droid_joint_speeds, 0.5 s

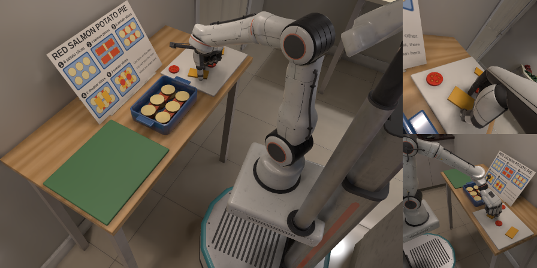R joints 26 2 120 -59 48 69, 489 -313 34, -1 -1 -100, 24 -97 1, 27, tips 22 33 177, 22 101 178, 9 62 105, -14 57 94, -30 55 84. Torso joints 391. Base. Camera 97 678 909, 23 -59 -77, -92 -39 3

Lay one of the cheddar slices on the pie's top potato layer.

[0.00, 0.09, -0.10, -0.01, 0.05, 0.01, 0.84, 0.000, 0.003, 0.000, 0.000, -0.005, -0.001, 0.000, 0.000, -0.011, 0.000, 0.002, -0.009, 0.000, 0.001, -0.007, 0.000, 0.000, 0.000, 0.000]
